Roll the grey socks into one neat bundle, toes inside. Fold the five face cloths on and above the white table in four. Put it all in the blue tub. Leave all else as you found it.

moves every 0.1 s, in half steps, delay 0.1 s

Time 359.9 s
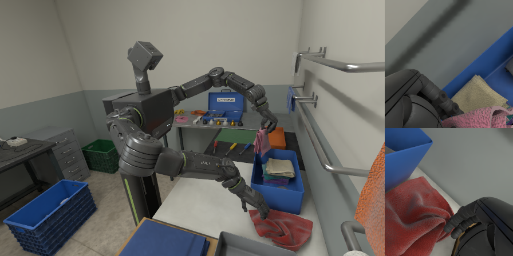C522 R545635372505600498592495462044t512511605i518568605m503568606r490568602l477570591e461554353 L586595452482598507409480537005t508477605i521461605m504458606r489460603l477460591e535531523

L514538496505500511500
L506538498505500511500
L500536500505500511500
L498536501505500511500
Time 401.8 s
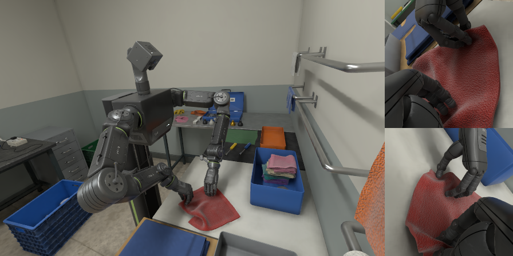C522 R479653413500600500600500510002t514528606i521541605m504545606r489539603l477540592e433576346 L508656427500600498539502592032t512484604i518439605m503439605r489439602l477437592e537561498

R504498507e499510504 Lt501489498i500505499m501503499r500505500l500506500
R504500507 Lt502482496i500509498m501506498r500505500
R502500508 Lt502482496i500510498l500504500
R503500510 Lt501491498i500506499m500504500r500503500l500503500
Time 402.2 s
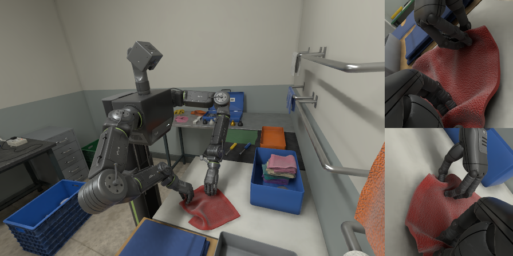C522 R480653414500600500600500510002t514528606i521541605m504545606r489539603l477540592e433577347 L508657427500600498539502592015t513472602i518445604m504443604r489445602l477443592e537561498

R503498510 Lt500500501m500503501r500504500l500504500
R503498510 Lt499505502r500504500l500504500
Lt499505502i500500501r500504500l500504500
Lt499505502r500503500
